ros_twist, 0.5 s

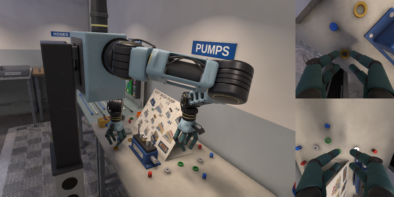R 370 -200 952, 0 1 -100, -100 0 0, 22, tips 19 -19 131, 19 19 131, -19 19 131, -19 -19 131. L 155 109 848, 0 0 -100, 64 -77 -1, 22, tips 19 19 131, 19 -19 131, -19 -19 131, -19 19 131. Base. Camera -144 -723 1410, 48 82 -32, 87 -49 5

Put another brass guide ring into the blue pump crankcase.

right_twist: {linear: {x: 0.001, y: -0.015, z: -0.019}, angular: {x: 0.00, y: 0.00, z: 0.00}}
right_gripper: {position: 0.022}
right_thumb: {thumb_x: 0.000, thumb_y: 0.000, thumb_z: 0.000}
right_index: {index_x: 0.000, index_y: 0.000, index_z: 0.000}
right_middle: {middle_x: 0.000, middle_y: 0.000, middle_z: 0.000}
right_ring: {ring_x: 0.000, ring_y: 0.000, ring_z: 0.000}
left_twist: {linear: {x: -0.001, y: 0.000, z: -0.001}, angular: {x: 0.00, y: 0.00, z: 0.00}}
left_gripper: {position: 0.022}
left_thumb: {thumb_x: 0.000, thumb_y: 0.000, thumb_z: 0.000}
left_index: {index_x: 0.000, index_y: 0.000, index_z: 0.000}
left_middle: {middle_x: 0.000, middle_y: 0.000, middle_z: 0.000}
left_ring: {ring_x: 0.000, ring_y: 0.000, ring_z: 0.000}
cmd_vel: {linear: {x: 0.000, y: 0.000}, angular: {z: 0.000}}
